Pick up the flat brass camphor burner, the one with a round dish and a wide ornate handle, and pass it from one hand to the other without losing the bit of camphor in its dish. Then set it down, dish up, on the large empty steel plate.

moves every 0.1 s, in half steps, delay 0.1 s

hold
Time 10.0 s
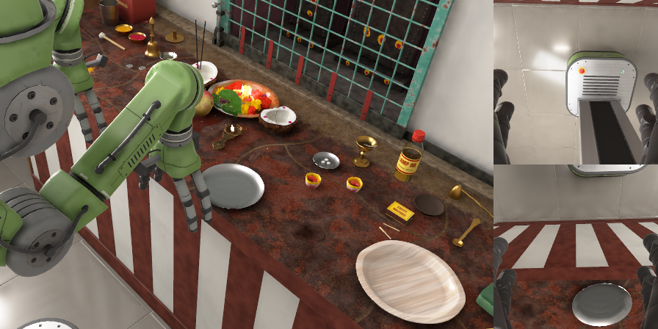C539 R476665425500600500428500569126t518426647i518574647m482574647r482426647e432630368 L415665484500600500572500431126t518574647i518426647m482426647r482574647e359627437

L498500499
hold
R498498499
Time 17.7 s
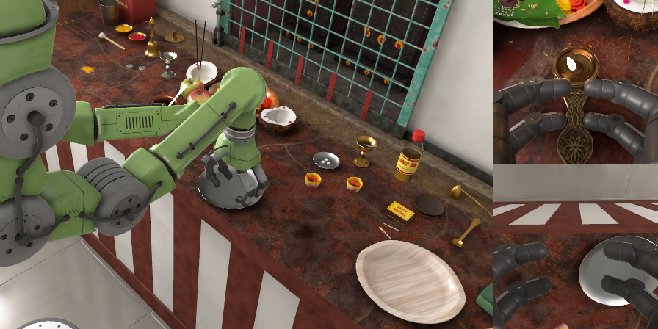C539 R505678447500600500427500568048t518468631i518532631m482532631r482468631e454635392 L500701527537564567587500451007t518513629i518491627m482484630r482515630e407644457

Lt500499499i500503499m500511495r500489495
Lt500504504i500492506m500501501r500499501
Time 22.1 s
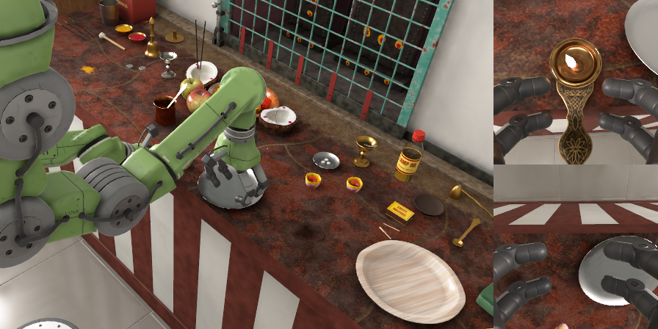C539 R505678447500600500427500568048t518468631i518532631m482532631r482468631e454635393 L466703490557564552567500426043t518530631i518471631m482470630r482530630e356655438

L495498490516508500500
L490500482535514500500
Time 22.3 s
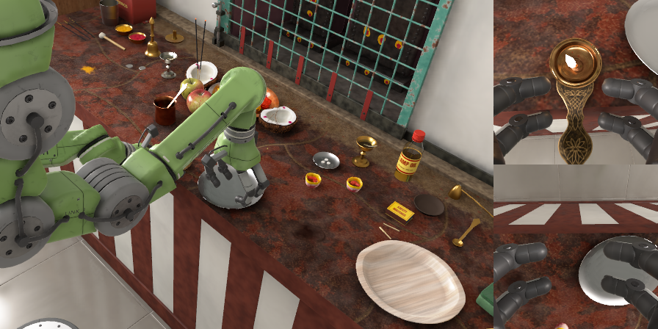C539 R505678447500600500427500568048t518468631i518532631m482532631r482468631e454635393 L466703490557564552567501426043t518530631i518471631m482470630r482530630e356655438

L485502475547518503500
R495498501 L484502472553518504500
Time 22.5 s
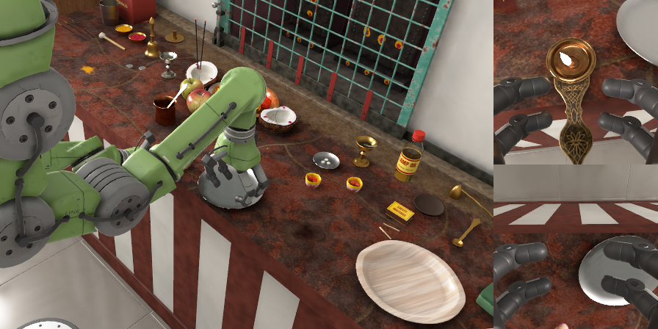C539 R505678447500600500427500568048t518468631i518532631m482532631r482468631e454635393 L465703488560556558562513423043t518530631i518471631m482470630r482530630e353656438

R481500519499500502500 L487502471557518506500
R467502543498502503500 L489504472557514506500
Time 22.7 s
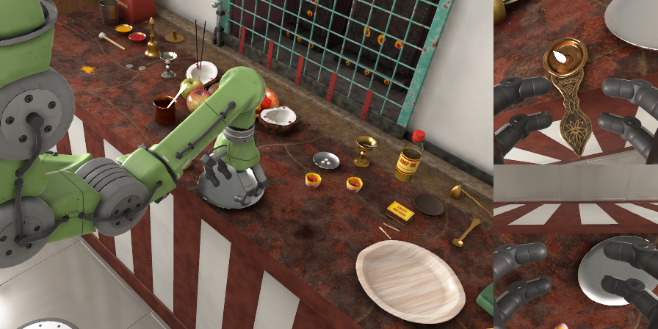C539 R504678448500600500427500568048t518468631i518532631m482532631r482468631e454635393 L463703485563545564556530423043t518530631i518470631m482470630r482530630e350656439

R455502559498502503500 L488506477559510507500
R448502567498504503500 L488510481558508509500
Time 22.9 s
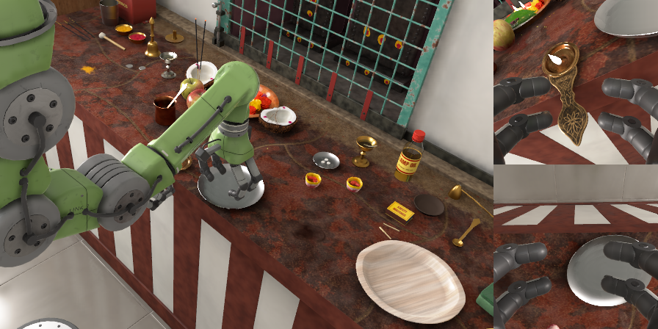C539 R500678453499600499427500569048t518468631i518532631m482532631r482468631e454635395 L462703482565533569551548429043t518530631i518470631m482470630r482530630e349657440

R445502567496504502500 L488512488558506512500
R445502567498504503500 L490512494558502512500
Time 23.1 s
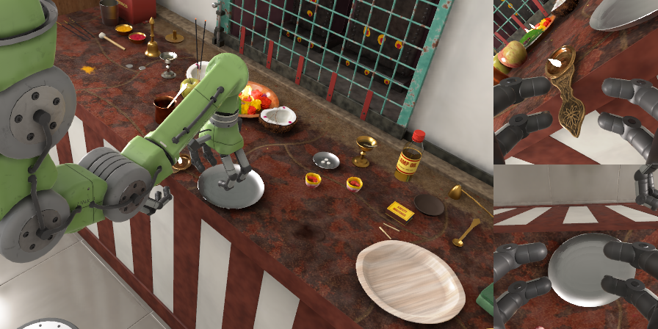C539 R495678461498600497428500570048t518468631i518532631m482532631r482468631e454634399 L461704481565521573547564439043t518530631i518470631m482470630r482530630e350658441

R442502568498504503500 L490512501558498512500
R445502567497504505500 L490510508557496514500
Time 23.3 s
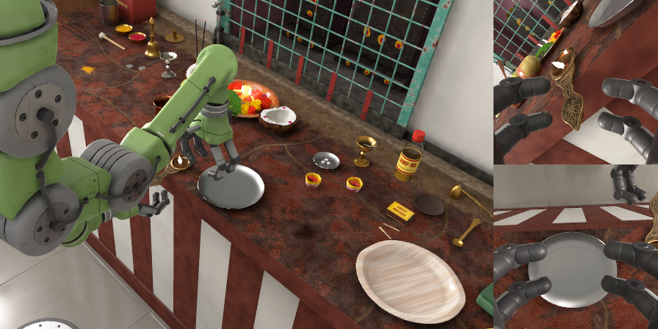C539 R489679468496600496429500571048t518468631i518532631m482532631r482468631e454634404 L460705481565507576543578455043t518530631i518470631m482470630r482530630e353660441

R445502567 L491508515556492515500
R445502567500504504500 L491506518555488517500t500496500i500503500m500503500r500497500
